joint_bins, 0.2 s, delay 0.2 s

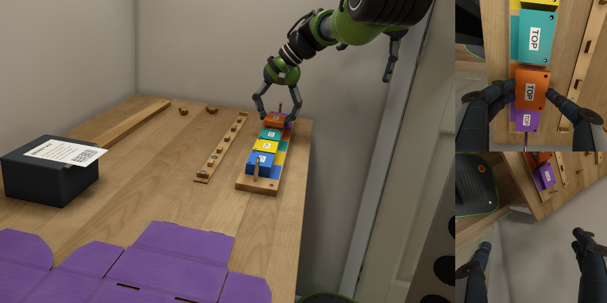R joints 2 -42 136 -1 -110 -2, 230 -226 207, 41 0 -91, 91 0 41, 126, tips 0 -75 146, 12 74 147, -12 74 147. L joints -51 -5 85 -41 -72 -96, 358 -9 62, 0 1 -100, 92 39 1, 45, tips 0 31 144, 12 -31 147, -12 -31 146. Torso joints 816. Base. Camera -105 880 373, 52 -76 -39, -80 -59 9

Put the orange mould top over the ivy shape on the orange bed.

128 128 128 128 128 128 255 128 128 128 128 128 128 128 128 128 128 128 127 128 128 129 61 128 128 128 128 128 128 128 128 128 128 128 128 128
